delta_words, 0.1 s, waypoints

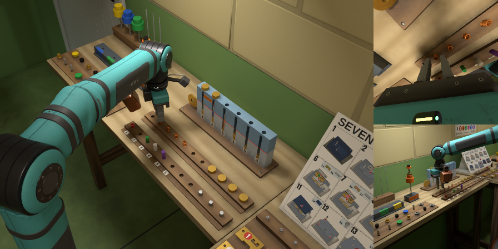R -99 844 913, 0 100 0, 26 0 -97, 24. Camera 885, -1 70 72, 100 1 0

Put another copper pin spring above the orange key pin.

R down 16 cw 1
